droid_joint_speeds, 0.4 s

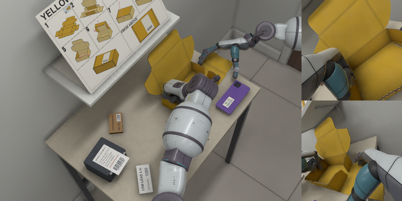R joints 94 62 -66 95 126 -36 15, 788 -208 33, -18 85 -49, 98 18 -5, 119, tips 22 -23 147, 30 138 148, 5 142 149. L joints 119 34 -84 104 48 -85 69, 815 51 47, 2 10 -99, -100 -1 -2, 0, tips 30 -54 100, 26 -61 154, 8 -54 93. Torso joints 283. Base. Camera 323 661 1338, 38 -37 -85, -75 -66 -5

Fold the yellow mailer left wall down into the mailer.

[0.00, -0.01, 0.00, -0.01, 0.00, 0.00, 0.00, 0.00, 0.000, 0.000, 0.000, 0.000, 0.000, 0.000, 0.002, -0.005, 0.002, -0.03, 0.00, -0.01, -0.01, -0.03, 0.02, 0.00, 1.00, 0.000, 0.000, 0.000, 0.000, 0.000, 0.000, 0.003, 0.000, -0.003, -0.001, 0.000, 0.000, 0.000]
